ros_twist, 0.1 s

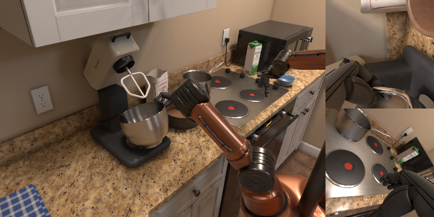R 504 14 1107, 0 0 -100, 100 0 0, 81, tips 13 -10 103, 18 89 104, 3 90 105, -11 90 102. L 400 516 1061, -32 69 -65, -72 -62 -31, 0, tips 8 -44 96, 19 -19 93, 5 -45 58, -9 -37 46. Camera -582 467 1670, 85 2 -53, 2 -100 0

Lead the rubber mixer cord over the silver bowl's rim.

right_twist: {linear: {x: 0.000, y: 0.000, z: 0.000}, angular: {x: 0.00, y: 0.00, z: 0.00}}
right_gripper: {position: 0.081}
right_thumb: {thumb_x: 0.000, thumb_y: 0.000, thumb_z: 0.000}
right_index: {index_x: 0.000, index_y: 0.000, index_z: 0.000}
right_middle: {middle_x: 0.000, middle_y: 0.000, middle_z: 0.000}
right_ring: {ring_x: 0.000, ring_y: 0.000, ring_z: 0.000}
left_twist: {linear: {x: 0.007, y: 0.016, z: -0.001}, angular: {x: 0.07, y: -0.11, z: 0.00}}
left_gripper: {position: 0.000}
left_thumb: {thumb_x: 0.000, thumb_y: 0.000, thumb_z: 0.000}
left_index: {index_x: 0.000, index_y: 0.001, index_z: -0.011}
left_middle: {middle_x: 0.000, middle_y: 0.000, middle_z: 0.000}
left_ring: {ring_x: 0.000, ring_y: 0.000, ring_z: 0.000}
